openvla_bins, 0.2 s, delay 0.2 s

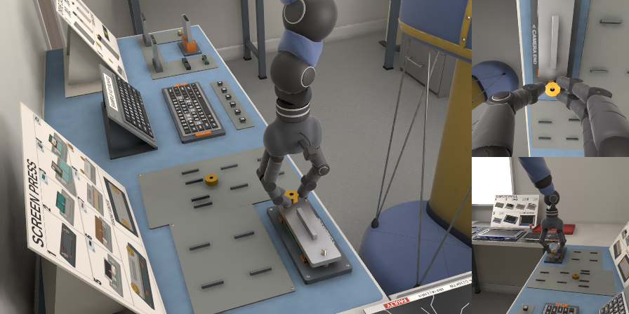R 114 69 1015, 7 82 57, -96 20 -17, 18, tips 0 -20 176, 15 20 177, -15 21 178. Camera 703, -7 -82 -57

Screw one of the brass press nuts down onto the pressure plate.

128 129 128 133 196 175 5 128 127 128 128 129 129 128 129 129
